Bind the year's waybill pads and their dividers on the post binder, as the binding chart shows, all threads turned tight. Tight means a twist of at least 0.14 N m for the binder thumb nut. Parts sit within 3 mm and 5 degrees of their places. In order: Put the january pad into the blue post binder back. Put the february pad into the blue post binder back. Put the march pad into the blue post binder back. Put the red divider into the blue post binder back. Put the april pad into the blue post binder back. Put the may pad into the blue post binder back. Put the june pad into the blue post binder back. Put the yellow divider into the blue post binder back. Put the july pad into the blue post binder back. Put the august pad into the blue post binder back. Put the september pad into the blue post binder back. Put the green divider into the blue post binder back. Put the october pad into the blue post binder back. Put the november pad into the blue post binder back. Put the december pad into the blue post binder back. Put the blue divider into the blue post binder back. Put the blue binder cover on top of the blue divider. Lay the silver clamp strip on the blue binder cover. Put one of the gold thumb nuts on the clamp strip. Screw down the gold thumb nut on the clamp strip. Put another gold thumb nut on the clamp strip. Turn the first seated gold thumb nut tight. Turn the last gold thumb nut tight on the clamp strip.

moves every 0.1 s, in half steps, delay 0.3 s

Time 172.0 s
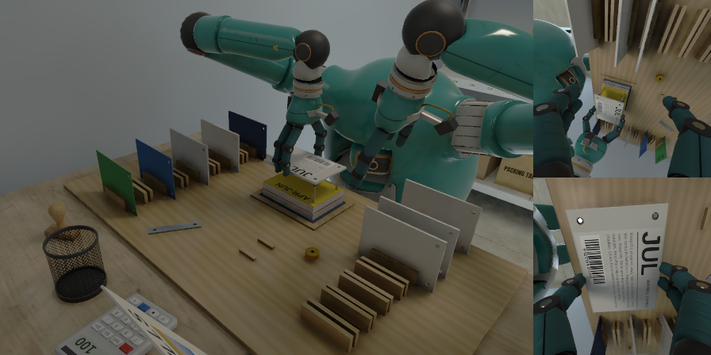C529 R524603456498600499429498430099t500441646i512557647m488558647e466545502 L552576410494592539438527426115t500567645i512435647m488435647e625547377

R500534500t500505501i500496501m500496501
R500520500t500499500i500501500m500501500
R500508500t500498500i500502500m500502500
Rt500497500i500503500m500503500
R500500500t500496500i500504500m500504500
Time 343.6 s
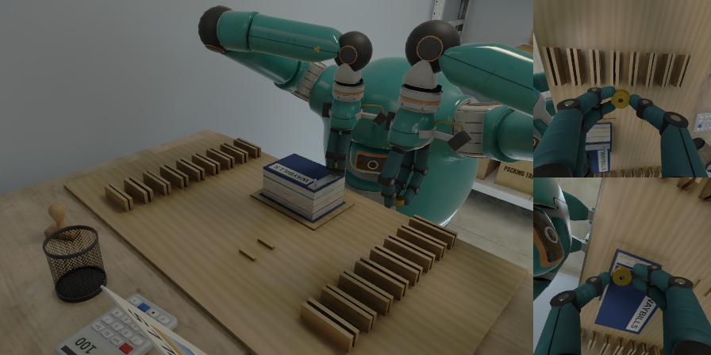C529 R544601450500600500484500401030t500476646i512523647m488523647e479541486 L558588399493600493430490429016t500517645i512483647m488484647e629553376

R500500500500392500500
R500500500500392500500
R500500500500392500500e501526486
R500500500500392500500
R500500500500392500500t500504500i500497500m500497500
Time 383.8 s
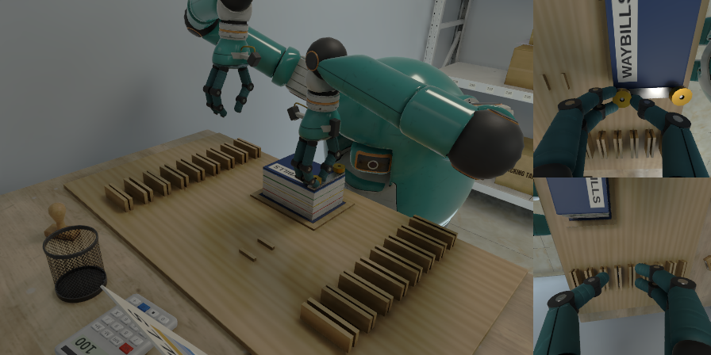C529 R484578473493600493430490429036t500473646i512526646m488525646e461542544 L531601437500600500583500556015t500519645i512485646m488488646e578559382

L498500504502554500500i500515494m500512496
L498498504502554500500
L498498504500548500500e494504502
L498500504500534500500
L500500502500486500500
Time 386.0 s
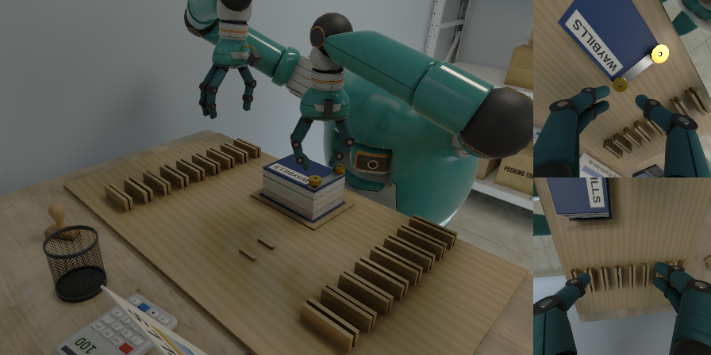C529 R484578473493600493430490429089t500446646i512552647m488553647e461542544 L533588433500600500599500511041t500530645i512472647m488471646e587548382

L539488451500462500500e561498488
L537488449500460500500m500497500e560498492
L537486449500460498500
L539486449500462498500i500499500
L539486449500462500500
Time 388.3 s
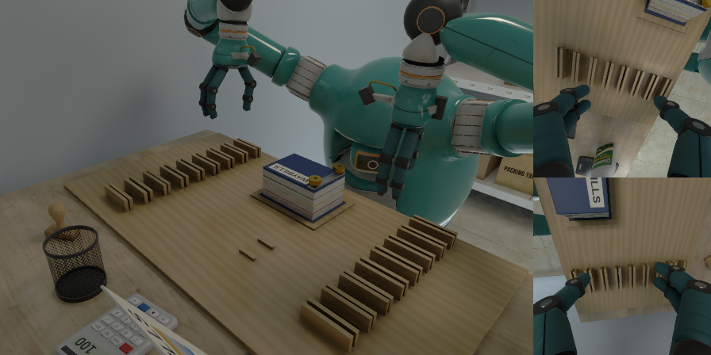C529 R484578473493600493430490429089t500446646i512552647m488553647e461542544 L559578399500600501553500585089t500554646i512447647m488447647e626546378

done
